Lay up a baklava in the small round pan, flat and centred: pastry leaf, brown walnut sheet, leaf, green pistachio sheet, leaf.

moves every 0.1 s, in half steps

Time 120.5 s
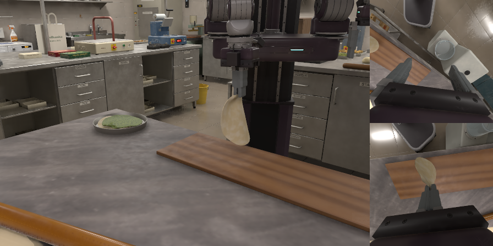C519 R534559472504600497582495443003e532442509 L625533472499600501599501484094e626422515

R371498528500474502500
R371500528501476504500
R374500533501476504500
R379498543501476504500
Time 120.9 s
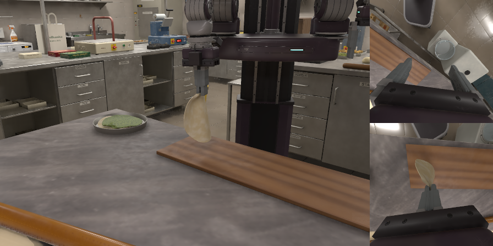C519 R508560477505600498591495458003e517442512 L625533471500600501599501484094e626422515

R381498550501476504500
R387498559501476504500
R391500568501476504500
R400500577501476504500
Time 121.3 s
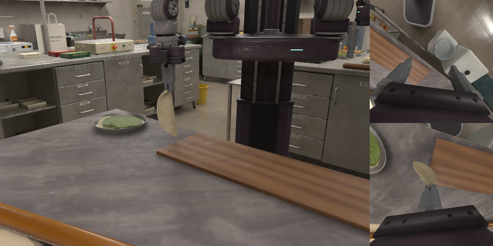C519 R485560489505600498596495474003e504442519 L625533472500600501599501484094e626422515

R407498583501476504500
R420498592501476504500
R435498603503476503500
R458498613503476503500
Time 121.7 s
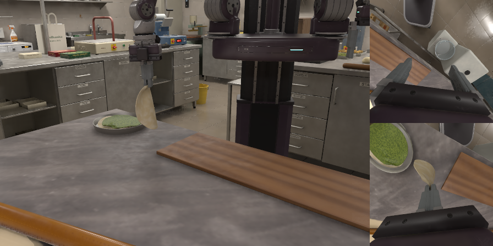C519 R470560504505600498599495488003e494442529 L625533472500600501599501484094e626422515

R481498620503476503500
R496500623502476501500
R501500619502478501500
R493498605504480501500
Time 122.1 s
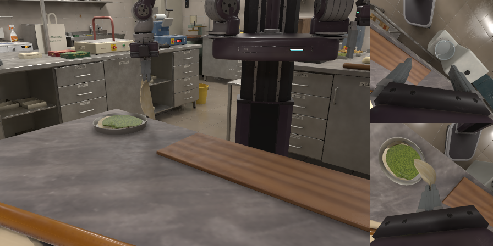C519 R466560531504600498600496507003e492440543 L625533472500600501599501484094e626422515

R482498585504482501500
R478498559502486501500
R478500536502492501500
R486500518
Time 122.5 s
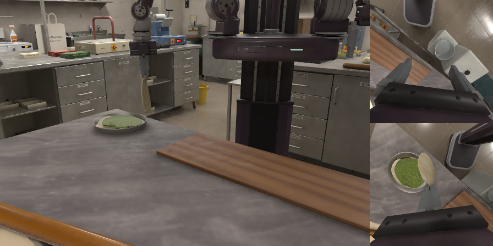C519 R462560544504600500599497516003e490440550 L625533472500600501599500484094e626422515

R494498508502498500500
hold
hold
hold
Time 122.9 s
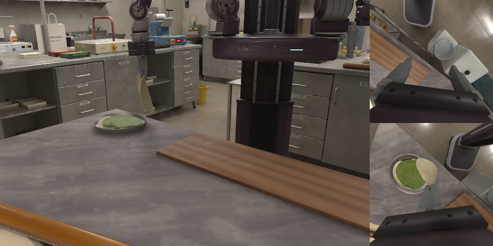C519 R461560545504600501598496517003e490440550 L625533472500600501599500484094e626422515

hold
hold
R504500499
hold
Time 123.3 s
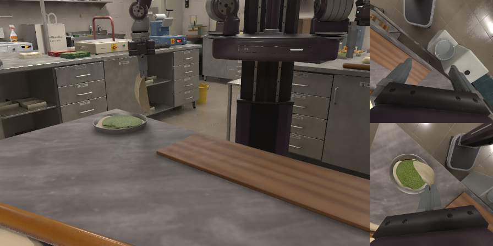C519 R461560545504600501598496517003e490440550 L625533472500600501599500484094e626422515

R504498499
hold
hold
hold
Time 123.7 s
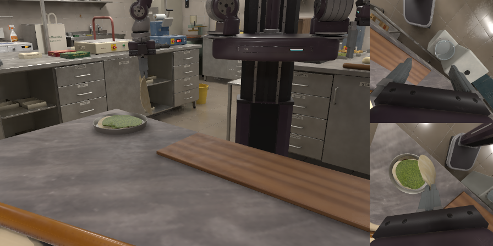C519 R461560545504600501598496517003e490440550 L625533472500600501599500484094e626422515

hold
hold
hold
hold
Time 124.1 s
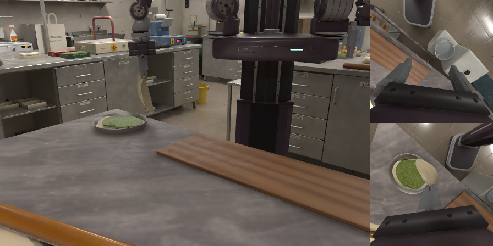C519 R461560545504600501598496517003e490440550 L625533472500600501599500484094e626422515

R491524498
R481550497
R470560495
R457554492499498502500
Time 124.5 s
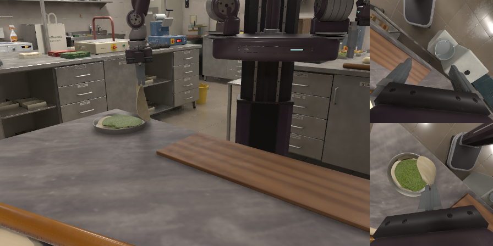C519 R457568544504600501598495517003e483447548 L625533472500600501599501484094e626422515

R444550489
R435548489
R431550488500500502500
R427552487
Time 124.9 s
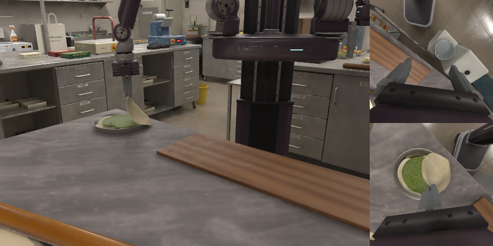C519 R444579542504600500598496517003e472459547 L625533472500600501599500484094e626422515

R433552488
R442546490
R448546490
R451546492
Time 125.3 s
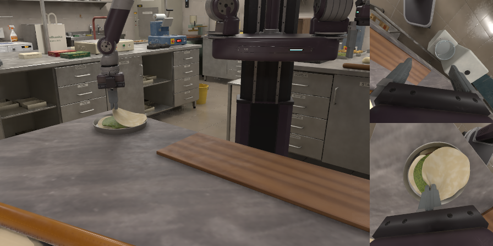C519 R431590539504600501598496517003e464472545 L625533472500600501599500484094e626422515

R457544494
R464540495
R474530496
R485522498
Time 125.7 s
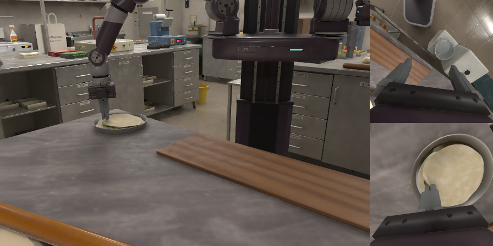C519 R423599538504600501598496517003e460484544 L625533472500600501599500484094e626422515

R491512498
R498506499
R500500500
hold
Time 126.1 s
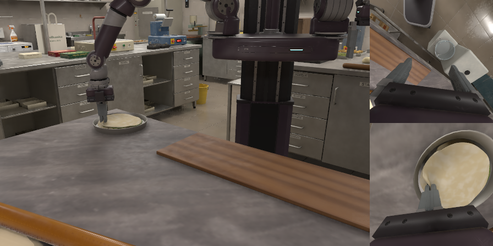C519 R422601538503600501598497517003e460486544 L625533472500600501599500484094e626422515

hold
R502498501500500500513
hold
hold
hold
